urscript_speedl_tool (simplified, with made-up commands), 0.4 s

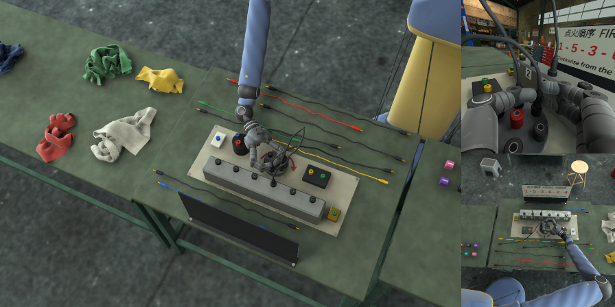R 11 1666 816, 41 14 -90, -90 -5 -42, 5, tips 0 -14 157, 15 13 159, -15 15 160. Base. Camera 2623, -8 88 47, 100 9 0

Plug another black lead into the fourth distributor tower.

speedl(in_tool([-0.009, -0.004, 0.002, 0.00, 0.00, 0.00]), a=5)
rq_move(255)
set_thumb([0.000, 0.000, 0.000])
set_index([0.000, 0.000, 0.000])
set_middle([0.000, 0.000, 0.000])
set_base([0.000, 0.000, 0.000])
